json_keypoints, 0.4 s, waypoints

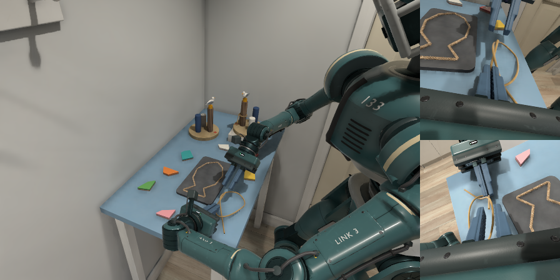R 408 -46 73, 40 68 -61, 86 -51 0, 17. L 445 22 28, -41 -83 -38, -90 44 -1, 2. Base. Camera 394 585 673, 11 -82 -56, -99 -14 2
{"right": {"points": [359.9, -127.6, 146.1, 392.7, -36.4, 73.0, 424.3, -55.2, 72.9]}, "left": {"points": [494.2, 122.0, 72.9, 435.2, 27.2, 27.6, 455.3, 17.3, 27.7]}, "base": [0.0, 0.0, 0.000]}

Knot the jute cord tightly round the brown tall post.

{"right": {"points": [363.6, -107.1, 131.0, 401.5, -16.9, 59.1, 432.0, -37.3, 59.0]}, "left": {"points": [494.4, 121.9, 72.5, 436.3, 26.6, 27.3, 454.5, 17.6, 27.4]}}
